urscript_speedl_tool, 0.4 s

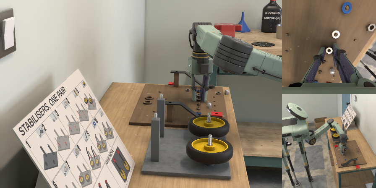R 222 517 1619, 0 100 1, 98 0 22, 23. Base. Camera 551, 0 30 95, 100 0 0

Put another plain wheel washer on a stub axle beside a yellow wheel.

speedl(in_tool([0.000, 0.000, -0.002, 0.00, 0.00, 0.00]), a=5)
rq_move(228)
set_base([0.000, 0.000, 0.000])
